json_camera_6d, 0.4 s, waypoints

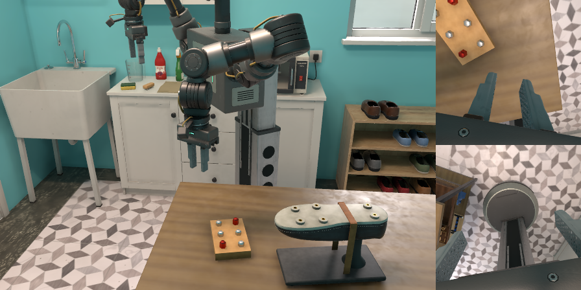R -306 -334 1518, 2 91 42, -44 -37 82, 110. L -54 57 1130, 1 91 42, -81 -23 53, 30. Camera 726, -1 -91 -42
{"right": {"position": [-0.306, -0.334, 1.518], "rotation": [-0.899, 0.196, -0.391, -0.437, -0.371, 0.820], "gripper": 0.110}, "left": {"position": [-0.054, 0.057, 1.130], "rotation": [-0.581, 0.349, -0.735, -0.814, -0.234, 0.532], "gripper": 0.030}}

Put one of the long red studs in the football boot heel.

{"right": {"position": [-0.306, -0.334, 1.517], "rotation": [-0.900, 0.195, -0.390, -0.435, -0.372, 0.820], "gripper": 0.110}, "left": {"position": [0.014, 0.125, 1.139], "rotation": [-0.900, 0.193, -0.391, -0.436, -0.369, 0.821], "gripper": 0.030}}
